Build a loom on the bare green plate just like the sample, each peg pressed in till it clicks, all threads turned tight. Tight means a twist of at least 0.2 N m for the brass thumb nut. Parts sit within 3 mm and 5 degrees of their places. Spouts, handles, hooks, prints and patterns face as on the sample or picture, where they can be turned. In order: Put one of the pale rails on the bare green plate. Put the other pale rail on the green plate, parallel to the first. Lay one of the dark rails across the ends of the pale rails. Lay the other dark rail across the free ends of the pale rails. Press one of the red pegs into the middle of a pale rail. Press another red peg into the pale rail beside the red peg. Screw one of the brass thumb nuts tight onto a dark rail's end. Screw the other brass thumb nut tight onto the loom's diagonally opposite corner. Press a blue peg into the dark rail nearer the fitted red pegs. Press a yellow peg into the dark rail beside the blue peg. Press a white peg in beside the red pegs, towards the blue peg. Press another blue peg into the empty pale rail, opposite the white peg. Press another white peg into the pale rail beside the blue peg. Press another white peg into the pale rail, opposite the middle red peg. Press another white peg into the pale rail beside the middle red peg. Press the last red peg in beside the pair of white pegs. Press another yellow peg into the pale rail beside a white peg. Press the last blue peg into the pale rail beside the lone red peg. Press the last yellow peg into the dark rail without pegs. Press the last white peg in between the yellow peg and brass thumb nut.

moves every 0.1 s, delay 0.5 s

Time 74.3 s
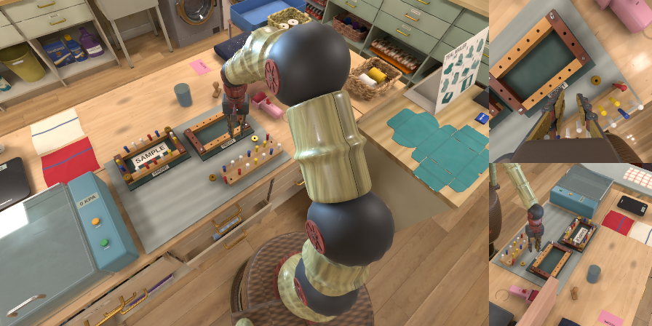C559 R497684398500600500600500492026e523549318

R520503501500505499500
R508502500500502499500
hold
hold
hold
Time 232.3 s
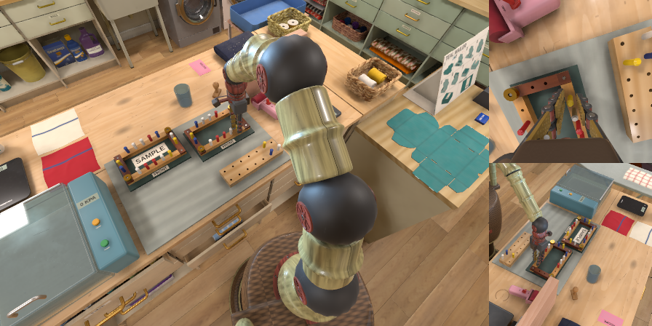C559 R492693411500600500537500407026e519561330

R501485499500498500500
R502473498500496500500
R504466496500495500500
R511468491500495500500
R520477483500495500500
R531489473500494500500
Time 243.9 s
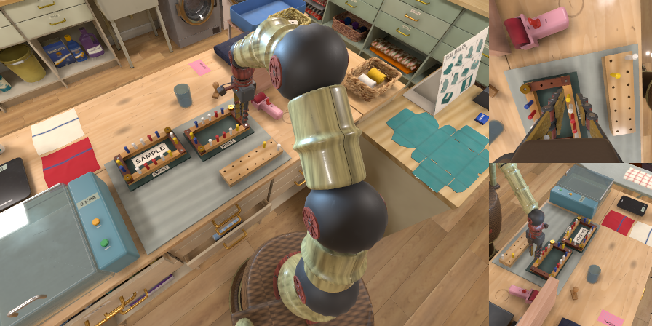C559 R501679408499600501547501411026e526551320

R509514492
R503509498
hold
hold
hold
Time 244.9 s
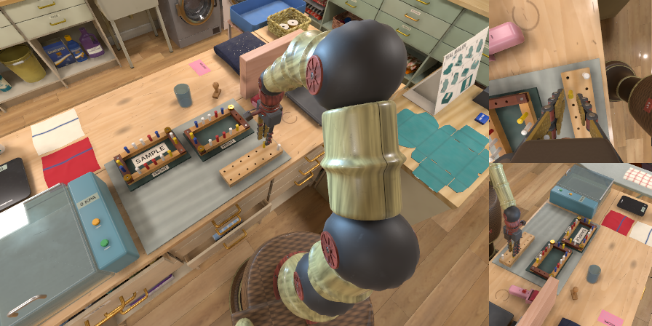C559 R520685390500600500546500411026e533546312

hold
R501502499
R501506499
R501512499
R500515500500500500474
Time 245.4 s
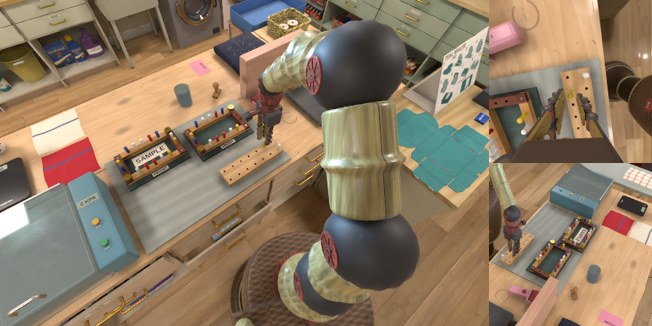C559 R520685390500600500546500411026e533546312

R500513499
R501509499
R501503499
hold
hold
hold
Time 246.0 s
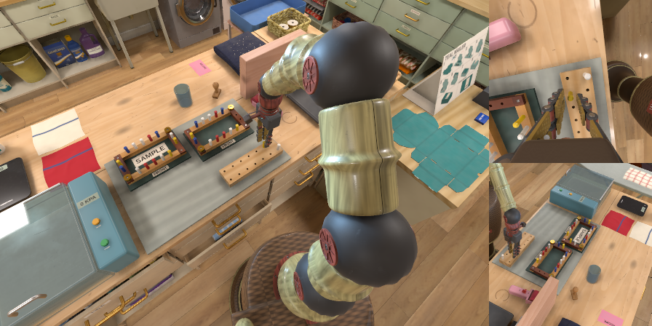C559 R519691390500600499546499411026e532549315

hold
hold
hold
R501493499
R501486499
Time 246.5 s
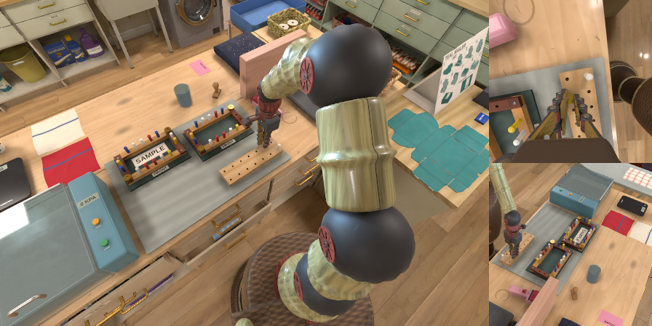C559 R519692390500600500546499411011e532549316

R501473499
R501463499
R498459504
R494464510
R485476523
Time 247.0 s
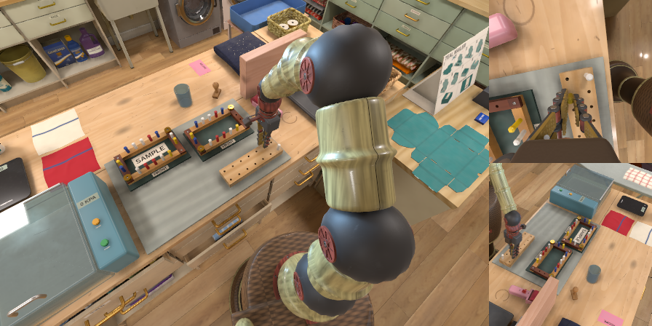C559 R519691390500600500546500411011e533548314

R478488534
R473497541
R471499544
R471498544501500501500
R471497543
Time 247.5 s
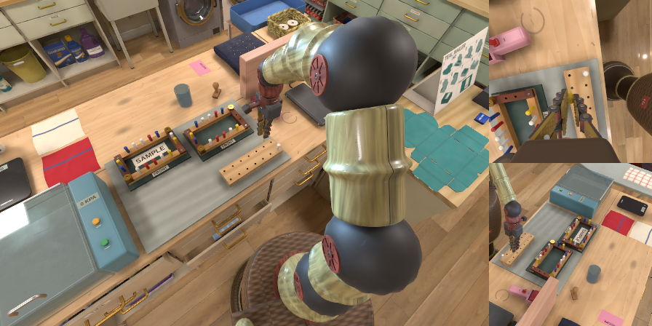C559 R517675393500600500546500411011e532544311

R474500540
R477505535
R484516525
R492525514
R498524505
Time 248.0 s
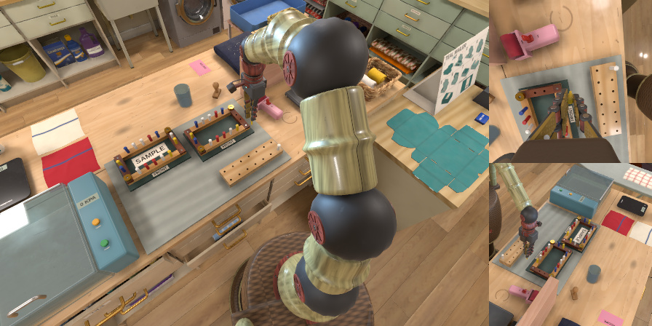C559 R503673414501600499546498411011e525554326

R501516500
R502506498
hold
hold
hold
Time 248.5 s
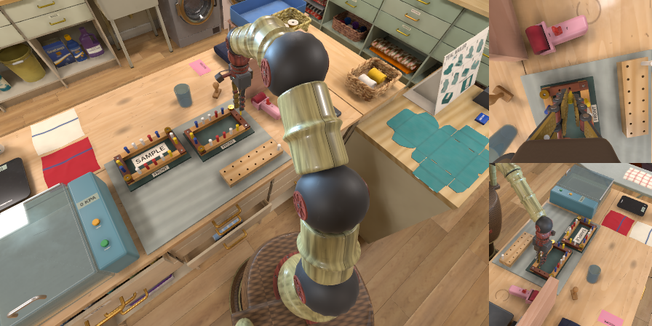C559 R495681427501600499546499411011e520565337

R501500499
R502502498
R502505498
R502506498
R501504499
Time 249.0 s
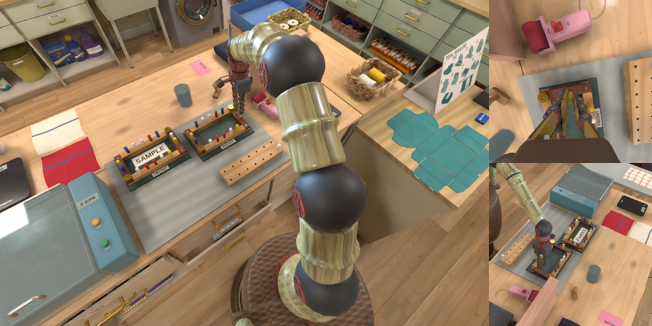C559 R494684428500600500546500411011e520565337

hold
hold
hold
hold
R501505499
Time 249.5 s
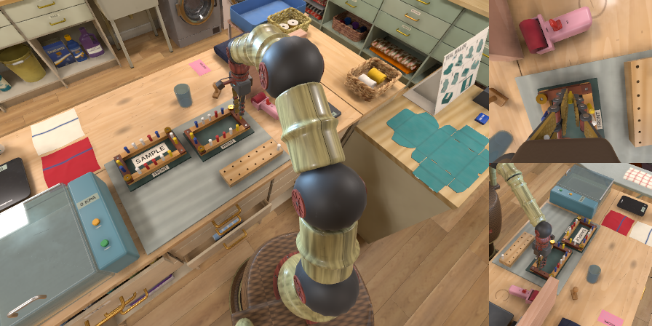C559 R495687427500600500546500411011e520566338

R501511500
R501516499
R501515499
R502514497
R502516496
R502517497
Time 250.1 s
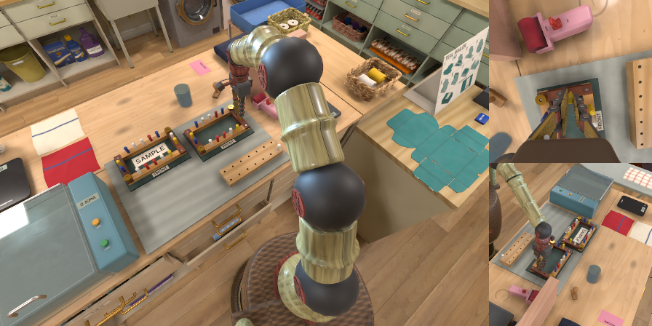C559 R494689427500600500546499411011e520568339

hold
hold
R502512497
R502508498499500500515
R501505499
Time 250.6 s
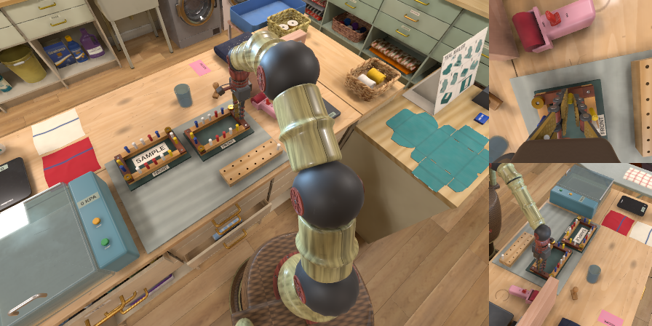C559 R494692429500600501546501411010e519570342

R501503499
R501502499
hold
hold
hold
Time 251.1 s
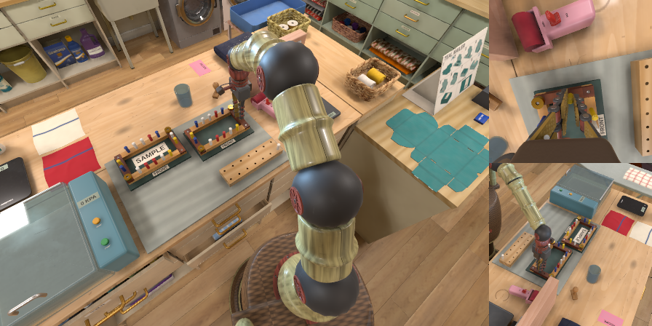C559 R494692429500600500546500411011e519570341

hold
hold
hold
hold
R502492499500497500500
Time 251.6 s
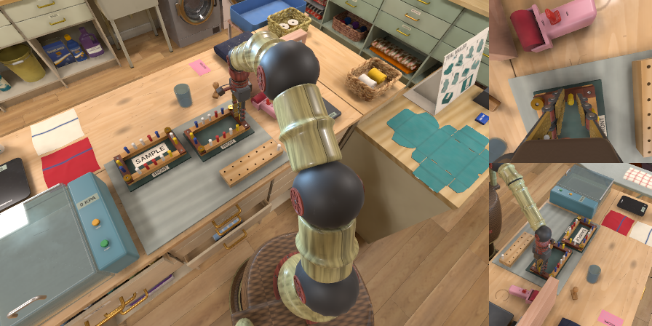C559 R494693427500600500546500411026e519569339

R502485499500494500500
R502474499500489500500
R503467496500485500500
R509468490500483501500
R518476482500483500500
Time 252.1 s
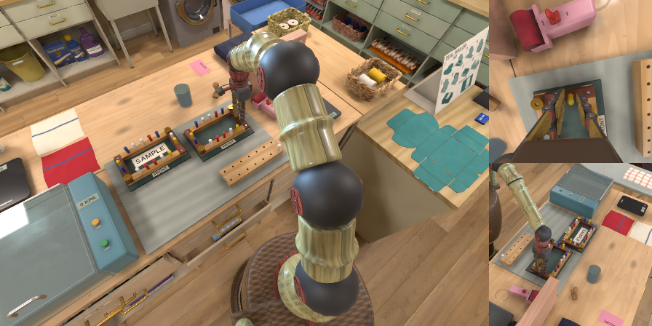C559 R495693427500600500547500412026e519569339

R529488472500481500500
R535494465500478500500
R539498460500476500500
R539498460500475500500
R539499460499475500500
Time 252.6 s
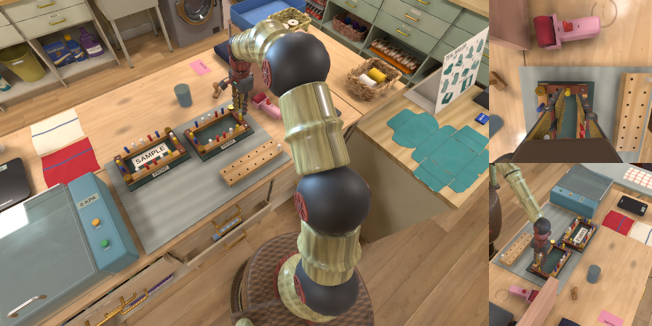C559 R498680423500600500567500426026e523561333

R539499461499475499500
R539499461500476499500
R537500462500476499500
R533505467499478499500
R526511474499482499500
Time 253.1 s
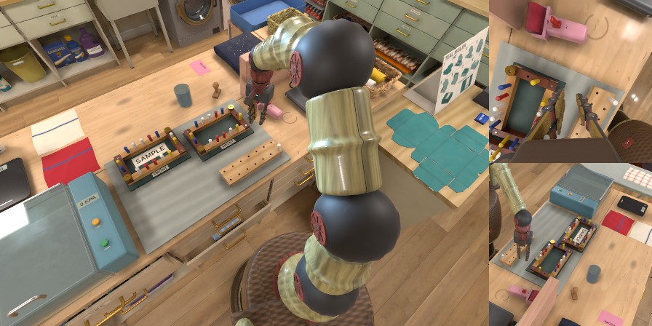C559 R516679405499600501592501460026e532549319

R515515485499490499500
R506513493
R501507498
R500502499500500500500
hold
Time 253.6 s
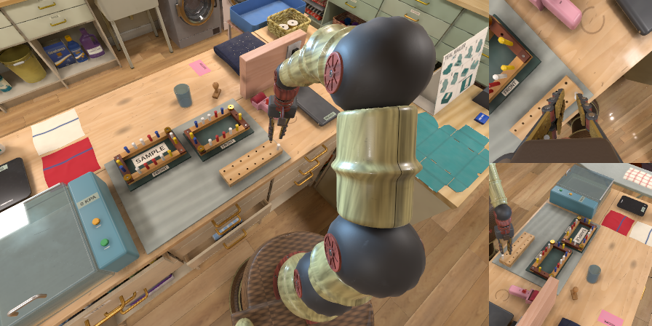C559 R532681389500600500600500498026e538543309

R501498498
hold
hold
R500502500
R500506500
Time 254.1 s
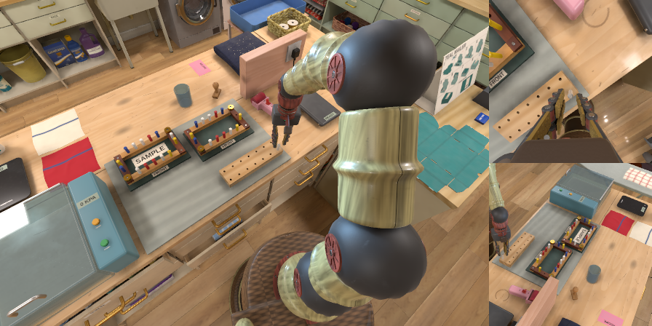C559 R534685387500600500600500501026e539544309

R501512499
R501515499500500500474
R501513499
R500509500
hold
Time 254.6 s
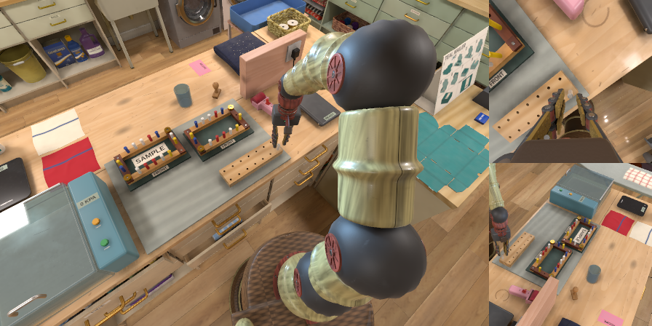C559 R534686387500600500600500501026e539545310

hold
hold
hold
R501493499500499500500
R501486499500498500500
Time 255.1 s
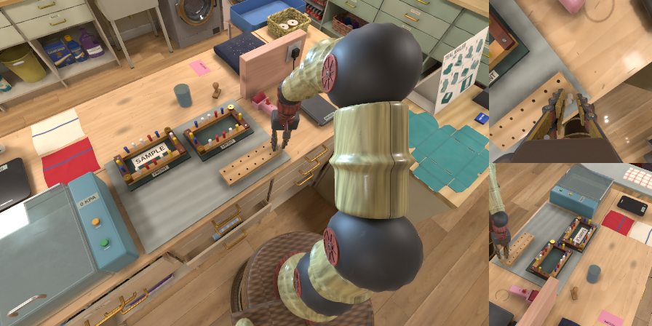C559 R534693387500600500600500501019e539548313

R500473499500496500500
R500462499500494500500
R497456502500493500500
R493459506500492500500
R484472517500492500500
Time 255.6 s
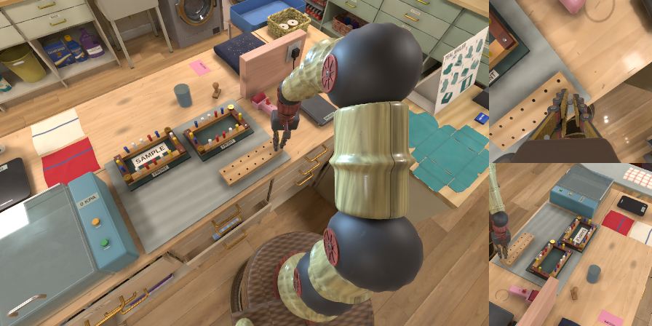C559 R534690387500600500600500502011e539547312

R475485528500492500500
R467496536499492500500
R463499539500491500500
R463499539501491501500
R464497537501491501500
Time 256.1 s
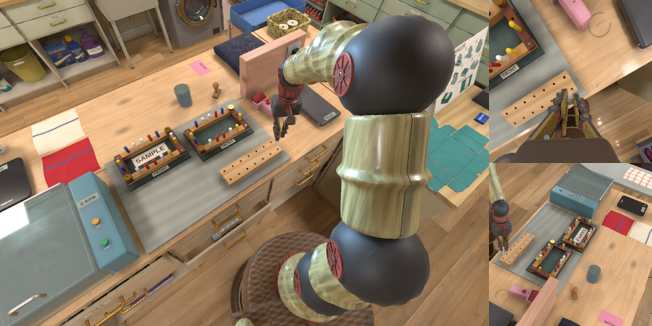C559 R531672391500600501599500514011e538541306

R464497537501491501500
R463498538501490501500
R463499540501490501500
R464499539501491501500
R468503535501492501500
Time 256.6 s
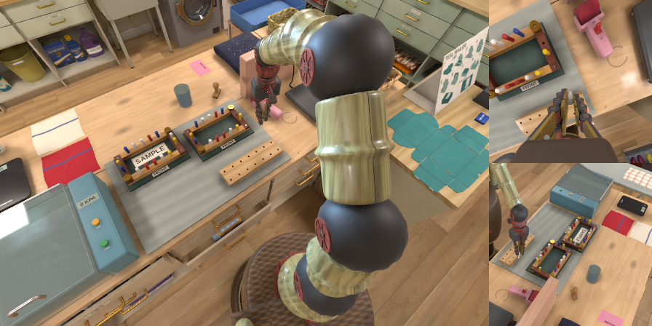C559 R513672409501600499596500529011e531549320

R474509528501493501500
R484520518501495500500
R493527508
R499526501501499501500
R502517499
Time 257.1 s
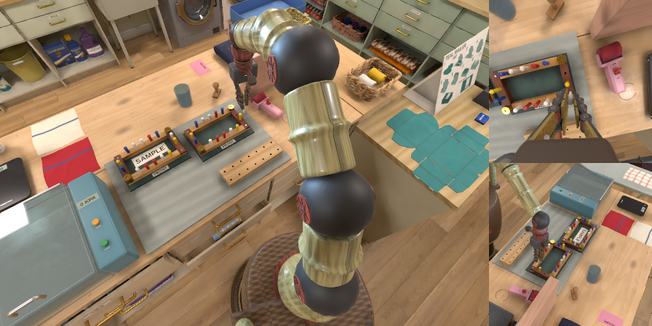C559 R495672428500600499590500544011e521562335

R502507499
hold
hold
hold
R501503499
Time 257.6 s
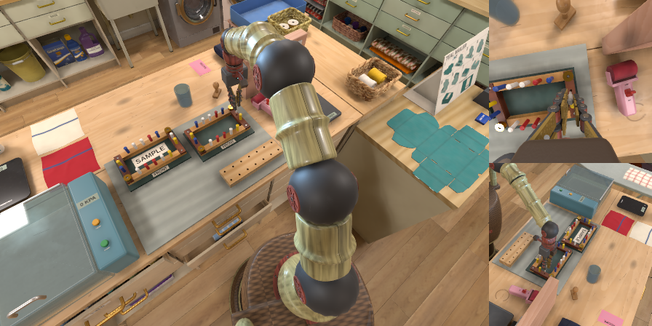C559 R490683434500600500587500549011e518570341

R501508499
R501507498
hold
hold
hold
R501505499
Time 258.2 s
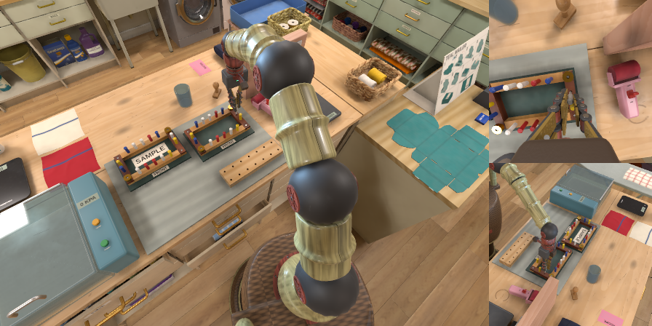C559 R490685434500600500587500549011e517571342

R501511500
R501516499
R501515498
R502515496
R502515495
